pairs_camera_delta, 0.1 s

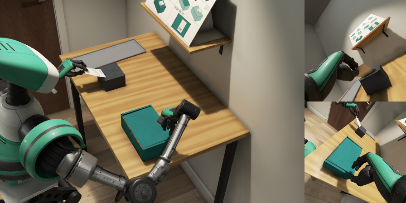R 65 114 1537, -2 74 67, -44 -61 66, 20, tips 15 29 124, 23 64 126, 6 64 125, -10 40 66, -21 39 60. L -329 -152 1865, 74 5 67, -41 82 39, 0, tips 15 -42 124, 23 -52 125, 6 -52 124, -10 -43 56, -22 -41 50. Base. Camera 1255, 2 -75 -66

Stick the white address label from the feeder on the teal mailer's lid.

R: position x=+0 y=+0 z=+0 grip=-1 thumb thumb_x=+0 thumb_y=+0 thumb_z=+0 index index_x=+0 index_y=+0 index_z=+0 middle middle_x=+0 middle_y=+0 middle_z=+0 ring ring_x=+0 ring_y=+1 ring_z=+0 little little_x=+0 little_y=+0 little_z=+1 | L: position x=+6 y=-12 z=-36 rotation rx=+0.0 ry=+0.3 rz=+0.0 thumb thumb_x=+1 thumb_y=-13 thumb_z=-5 index index_x=-2 index_y=+8 index_z=-3 middle middle_x=+0 middle_y=+7 middle_z=-3 ring ring_x=+0 ring_y=+1 ring_z=+0 little little_x=+1 little_y=+1 little_z=+1 | base forward=+0 left=+0 turn_left=+0.0
